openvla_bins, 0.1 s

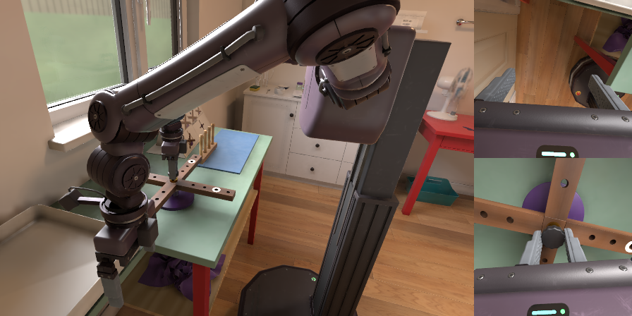R -209 47 899, -6 89 45, -6 -46 89, 32. L -184 201 492, -6 89 45, 16 -44 88, 110. Base. Camera 568, 7 -89 -45

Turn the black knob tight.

128 128 128 128 128 128 112 128 128 128 128 128 128 255 128 128 128
